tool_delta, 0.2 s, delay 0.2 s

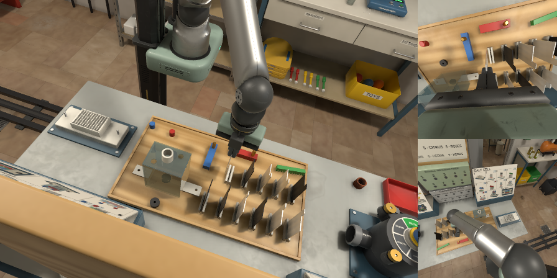R 146 611 400, 0 100 0, 93 0 -37, 1. Base. Camera 757, 10 81 58, 99 -13 0

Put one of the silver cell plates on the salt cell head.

R494407482501501566499 B500500500
